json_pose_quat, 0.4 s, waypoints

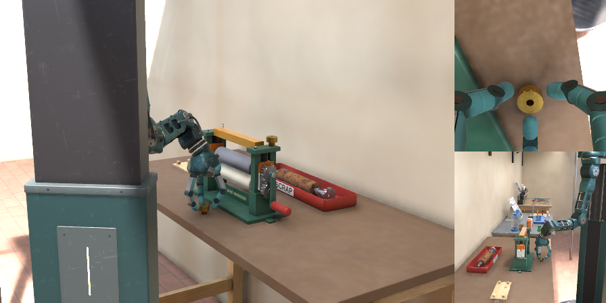R 400 -160 31, 0 0 -100, 20 98 0, 44, tips 0 -30 153, 26 15 152, -26 15 152. Base. Camera -1183 -337 574, 97 7 -24, 7 -100 1
{"arm": {"position": [0.400, -0.160, 0.031], "rotation": [0.000, -0.100, -0.995, 0.000], "gripper": 0.044, "thumb": [0.000, -0.030, 0.153], "index": [0.026, 0.015, 0.152], "middle": [-0.026, 0.015, 0.152]}, "base": [0.000, 0.000, 0.000]}

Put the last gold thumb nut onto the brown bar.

{"arm": {"position": [0.400, -0.160, 0.028], "rotation": [-0.001, -0.098, -0.995, -0.001], "gripper": 0.039, "thumb": [0.000, -0.025, 0.153], "index": [0.022, 0.013, 0.152], "middle": [-0.022, 0.013, 0.152]}, "base": [0.001, 0.000, 0.000]}
